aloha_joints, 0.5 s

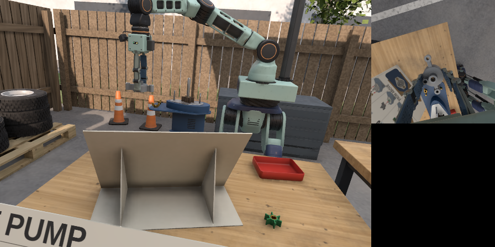R joints 84 62 65 65 -54 83 -117, 392 -502 310, -1 1 -100, -100 0 1, 56. Torso joints 388. Base. Camera 1276 -177 479, -93 -14 -33, -17 98 7
[1.464, 1.083, 1.143, 1.140, -0.942, 1.441, -2.048, 0.41, 0.388, 0.000, 0.000, 0.000]

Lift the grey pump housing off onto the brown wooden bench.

[1.443, 1.243, 1.062, 1.098, -1.033, 1.303, -2.076, 0.29, 0.387, 0.000, 0.000, 0.000]
